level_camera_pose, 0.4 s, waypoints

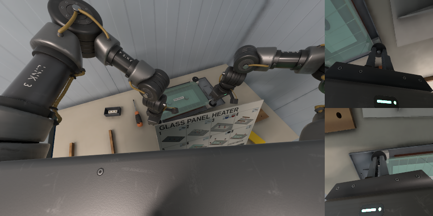R 312 550 356, 0 100 0, -89 0 -45, 7. L -27 551 229, 0 100 0, -28 0 -96, 17. Base. Camera 1454, 0 87 49, 100 0 0
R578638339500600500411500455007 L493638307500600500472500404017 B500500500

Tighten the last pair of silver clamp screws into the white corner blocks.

R578638339500600500411500455000 L493638307499600500564501423017
